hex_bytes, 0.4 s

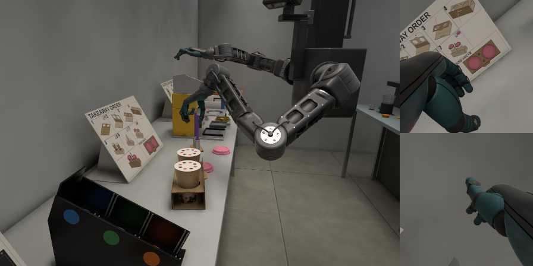R -83 71 1446, -71 71 3, -70 -71 3, 0, tips 54 105 72, 21 103 125, 0 88 123, -14 103 122. L -25 285 1106, 0 100 -1, 96 0 -27, 39, tips 15 -20 124, 24 -73 125, 6 -74 125, -10 -40 66. Camera 1246, 0 30 96, 100 0 0

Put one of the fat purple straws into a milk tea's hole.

7FF800800800800800FFF800800800800800800800800800800800800CD17057007F38098F2B448017D38027F980D806800828806800800807
